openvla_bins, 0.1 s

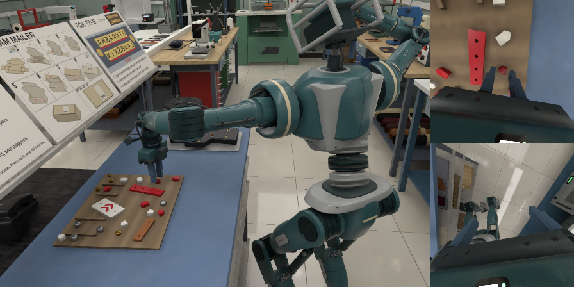R 524 -360 1464, 4 90 43, 90 -22 38, 110. L -203 114 1210, 5 91 42, 41 -40 82, 29. Base. Camera 646, -5 -90 -43

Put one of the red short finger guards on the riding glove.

128 128 128 128 128 128 255 128 130 129 128 128 128 66 128 128 128
